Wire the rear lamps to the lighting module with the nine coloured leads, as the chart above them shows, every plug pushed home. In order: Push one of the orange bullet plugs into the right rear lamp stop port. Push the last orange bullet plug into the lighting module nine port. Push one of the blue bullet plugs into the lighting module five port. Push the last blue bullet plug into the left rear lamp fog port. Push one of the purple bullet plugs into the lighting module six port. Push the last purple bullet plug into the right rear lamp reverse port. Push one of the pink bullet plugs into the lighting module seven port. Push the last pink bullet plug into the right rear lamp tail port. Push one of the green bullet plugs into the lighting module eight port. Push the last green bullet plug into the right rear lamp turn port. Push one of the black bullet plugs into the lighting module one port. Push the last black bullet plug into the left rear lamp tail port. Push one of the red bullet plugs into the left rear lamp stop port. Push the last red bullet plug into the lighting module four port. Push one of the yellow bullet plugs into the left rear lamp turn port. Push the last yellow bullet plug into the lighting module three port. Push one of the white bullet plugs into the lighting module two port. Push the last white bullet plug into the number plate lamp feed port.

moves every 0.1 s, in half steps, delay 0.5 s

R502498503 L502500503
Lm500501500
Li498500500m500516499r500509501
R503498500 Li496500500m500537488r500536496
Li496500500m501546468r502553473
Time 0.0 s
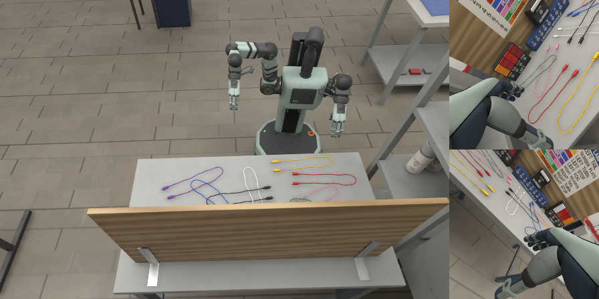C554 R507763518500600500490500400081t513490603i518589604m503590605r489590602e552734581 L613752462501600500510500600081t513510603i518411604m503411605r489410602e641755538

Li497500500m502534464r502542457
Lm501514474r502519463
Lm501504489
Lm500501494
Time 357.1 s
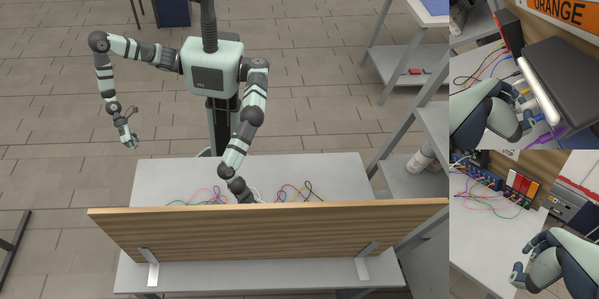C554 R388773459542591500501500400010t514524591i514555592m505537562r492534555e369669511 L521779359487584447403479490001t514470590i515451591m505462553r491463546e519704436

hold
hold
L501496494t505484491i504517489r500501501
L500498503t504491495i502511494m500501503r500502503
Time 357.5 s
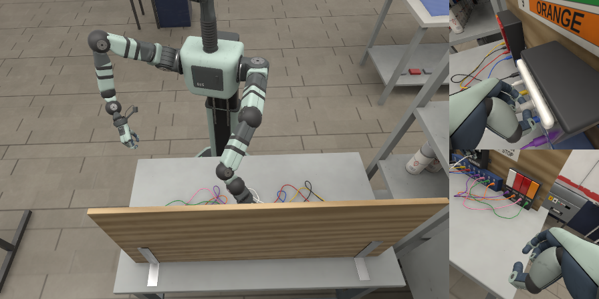C554 R388773459542591500501500400010t514523591i514555592m505537562r492534555e369669511 L521779357490581442403479489001t513470589i515450591m505462553r491463546e517706436

L499498506t503502500i500500499m500501507r500503506
L499496508t502507502i499495500m500499507r500501505
L498482526t502507502i499495500m500500506r500501506
L499468547502504499500m500500505r500500506
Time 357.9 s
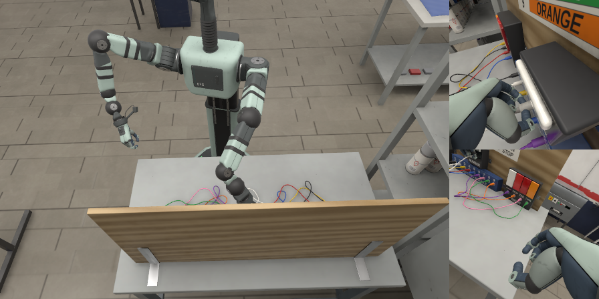C554 R388773459542591500501500400010t514523591i514555592m505537562r492534555e369669511 L521779357490580441403479489001t512469589i515450591m505462553r491463546e517707436

L504456558503524498500i500499500r500500504
L510452559502548496500m500500501r500500501e599422516
L514458558503566493500t500500499i500501500e613432526
L511472558504574492500r500500499
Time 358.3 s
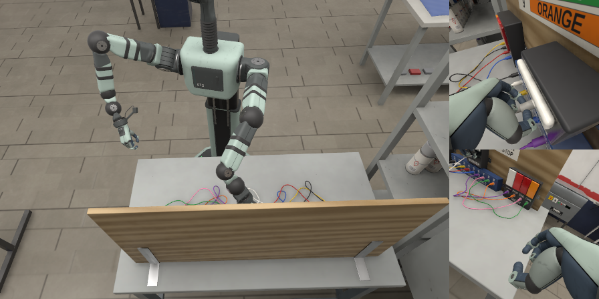C554 R388773459542591501501500400010t514524591i514555592m505537562r492534555e369669511 L521779357490580441403479489004t514472590i515447591m505463558r492466551e519704436

L511486561504578492500
L508494563501580492500
L506498550500558493500
L503498525500526497500
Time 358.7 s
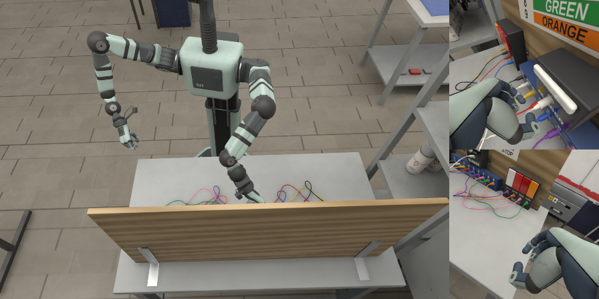C554 R388773459542591501501500400010t514524591i514555592m505537562r492534555e369669511 L521770368479581446402482511011t514477591i514444592m505463563r492466556e540686439

L501500504500506500500
hold
hold
hold
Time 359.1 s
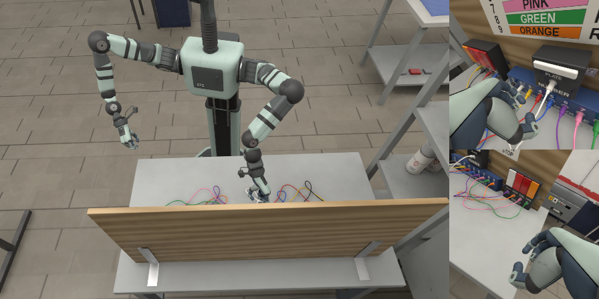C554 R388773459542591501501500400010t514523591i514555592m505537562r492534555e369669511 L523768381459584465421487560010t514477590i514445591m505463563r492466556e561680448

hold
L503498505
L503498505
hold
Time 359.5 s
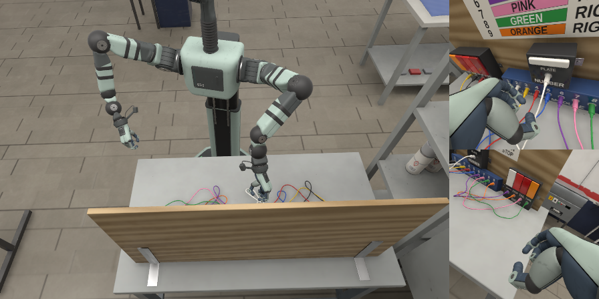C554 R388773459542591501501500400010t514524591i514555592m505537562r492534555e369669511 L523768382458585467425488564010t514477590i514445591m505463563r492466556e562680449

hold
Rt500498500i500502500 L507500527499532496500t500502500i500497500
Rt499494500i499506500 L511502551499564491500t499506501i499494500
Rt499491500i499509500 L513504564496580491500t499509501i499491500
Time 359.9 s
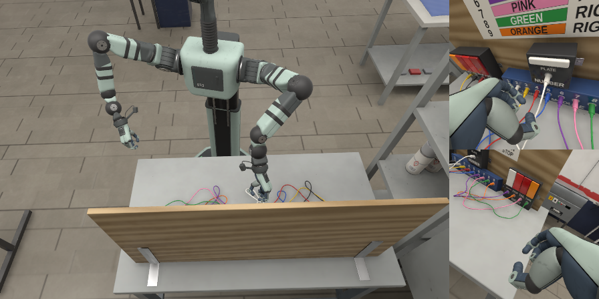C554 R388773459542591501501500400010t514524591i514555592m505537562r492534555e369669511 L523768383458585467424487564010t514477590i514445591m505463563r492466556e563680449

Rt498490500i499510499 L511504565494580492500t497511501i499490500e600546574
Rt499490501i499510501 L509506565493582493500t499510502i499489502
Rt499489506i499511506 L507506566491582491500t499511506i499489506
L507506569490582492500t500507505
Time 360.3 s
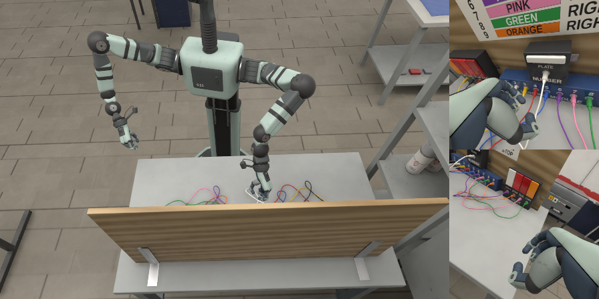C554 R388774459542591501501500400012t514522591i514556592m505537562r492534555e369669511 L524768386456586474434489574012t514478590i514443591m505463563r492466556e566680451

Rt500495504i500505504 L504506573490580492500i500496504
Rt500497502 L507508573491574494500t500502501
Ri500500501 L506508571492564496500e519528533
L504508565496540498500e503470518
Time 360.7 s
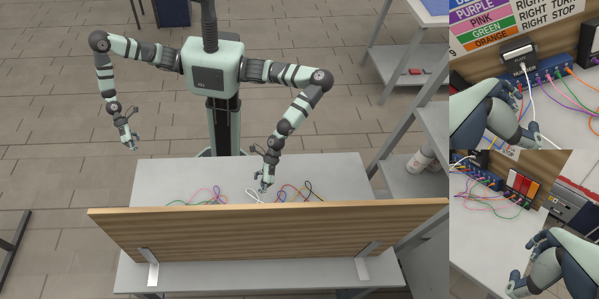C554 R389773459542591501501500400033t512509593i513571594m505537562r492534555e369669511 L526770402453588501491495599034t512492594i513428595m505463563r492466556e590691470

L506506557499518498500e485418503
L507502541e482426498
L503502522e492468499
Le499494498
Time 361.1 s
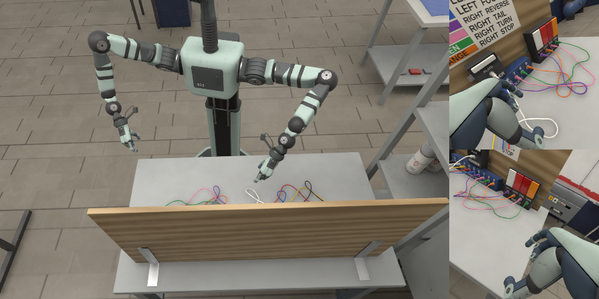C554 R388773459542591501501500400041t512503597i512576598m505537562r492534555e369669511 L527772417461590518542500591040t512497597i513424598m505463563r492466556e598701481

hold
hold
hold
L500498503
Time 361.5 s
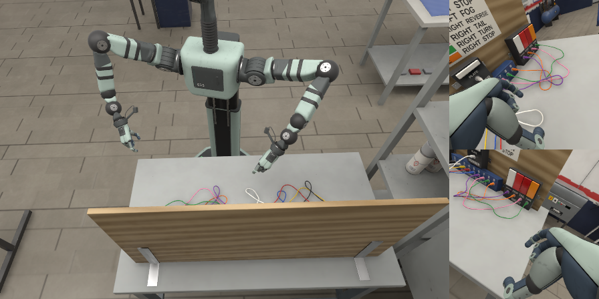C554 R388773459542591501501500400041t512503598i512575599m505537562r492534555e369669511 L528772425463591520549500587041t512497597i513424599m505463563r492466556e595688481

R498498504 L497498502
hold
hold
hold
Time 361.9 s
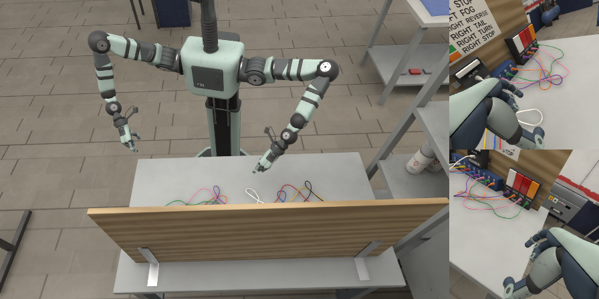C554 R388773459542591501501500400041t512503598i512575599m505537562r492534555e369669511 L529773425463591521549500587041t512497597i513424599m505463563r492466556e595688481

hold
hold
hold
hold
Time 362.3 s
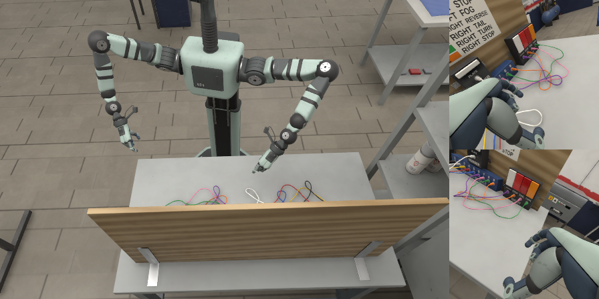C554 R388773459542591501501500400041t512503598i512575599m505537562r492534555e369669511 L528773425463591521549500587041t512497597i513424599m505463563r492466556e595689481

hold
hold
hold
hold
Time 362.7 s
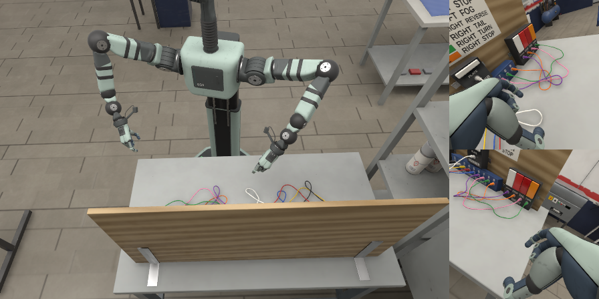C554 R388773459542591501501500400041t512503598i512575599m505537562r492534555e369669511 L528773425463591521549500587041t512497597i513424599m505463563r492466556e595689481

hold
hold
